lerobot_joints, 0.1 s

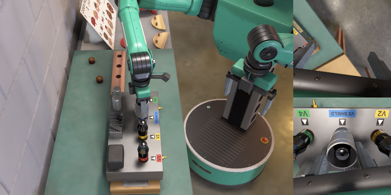R joints 111 28 -111 86 -71 81 -91, 651 -140 192, -1 0 -100, 59 81 0, 53. L joints 127 37 -101 84 -62 105 -131, 590 220 422, 0 0 -100, 0 100 0, 110. Torso joints 549. Base. Camera 1235 416 1094, -51 -46 -73, -67 74 -1
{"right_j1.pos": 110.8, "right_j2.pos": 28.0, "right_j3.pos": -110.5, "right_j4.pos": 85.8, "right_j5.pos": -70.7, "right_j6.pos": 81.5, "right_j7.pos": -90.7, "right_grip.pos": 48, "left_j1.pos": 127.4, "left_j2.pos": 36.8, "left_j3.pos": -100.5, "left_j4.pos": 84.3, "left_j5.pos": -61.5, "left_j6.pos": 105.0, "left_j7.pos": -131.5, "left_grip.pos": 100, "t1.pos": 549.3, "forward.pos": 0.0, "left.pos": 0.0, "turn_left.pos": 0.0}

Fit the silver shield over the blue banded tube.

{"right_j1.pos": 109.6, "right_j2.pos": 28.1, "right_j3.pos": -111.0, "right_j4.pos": 86.2, "right_j5.pos": -71.7, "right_j6.pos": 80.1, "right_j7.pos": -90.4, "right_grip.pos": 39, "left_j1.pos": 127.4, "left_j2.pos": 36.8, "left_j3.pos": -100.5, "left_j4.pos": 84.3, "left_j5.pos": -61.5, "left_j6.pos": 105.0, "left_j7.pos": -131.5, "left_grip.pos": 100, "t1.pos": 549.4, "forward.pos": 0.0, "left.pos": 0.0, "turn_left.pos": 0.0}
